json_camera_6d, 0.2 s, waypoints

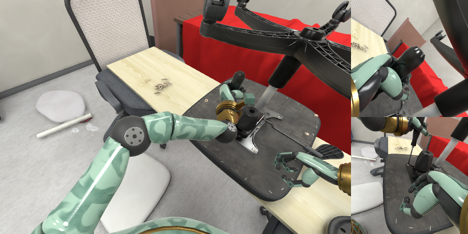R 277 153 390, -51 61 61, -14 -76 63, 5, tips 15 27 90, 15 52 92, 5 36 62. L 214 -104 454, 85 -41 33, 53 60 -61, 0, tips -8 -27 96, 16 -26 72, 4 -28 71. Camera 532, 0 -63 -77
{"right": {"position": [0.277, 0.153, 0.390], "rotation": [-0.851, -0.232, -0.472, -0.144, -0.761, 0.633], "gripper": 0.005, "thumb": [0.015, 0.027, 0.090], "index": [0.015, 0.052, 0.092], "middle": [0.005, 0.036, 0.062]}, "left": {"position": [0.214, -0.104, 0.454], "rotation": [-0.054, -0.687, -0.725, 0.526, 0.598, -0.605], "gripper": 0.000, "thumb": [-0.008, -0.027, 0.096], "index": [0.016, -0.026, 0.072], "middle": [0.004, -0.028, 0.071]}}

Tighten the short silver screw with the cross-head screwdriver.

{"right": {"position": [0.277, 0.152, 0.390], "rotation": [-0.851, -0.231, -0.472, -0.144, -0.762, 0.632], "gripper": 0.005, "thumb": [0.015, 0.027, 0.090], "index": [0.015, 0.052, 0.091], "middle": [0.005, 0.036, 0.061]}, "left": {"position": [0.214, -0.104, 0.455], "rotation": [-0.058, -0.691, -0.720, 0.566, 0.572, -0.594], "gripper": 0.000, "thumb": [-0.008, -0.027, 0.096], "index": [0.016, -0.026, 0.072], "middle": [0.004, -0.028, 0.071]}}
